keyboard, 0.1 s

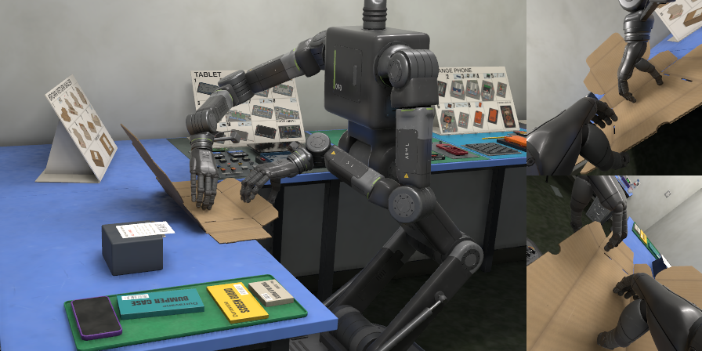R -139 606 1836, -14 99 -6, 31 -2 -95, 77, tips 14 0 124, 19 90 125, 4 93 126, -12 93 122, -27 93 108. L 2 584 1787, -38 91 -17, 83 42 36, 57, tips 15 -7 124, 21 -79 125, 4 -80 125, -12 -80 122, -28 -82 109. Base. Camera 623, 1 28 96, 100 -4 0

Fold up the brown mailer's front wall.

R> x2 thumb 0 1 0 L> a7 r7 s3 x17 thumb 0 -2 0
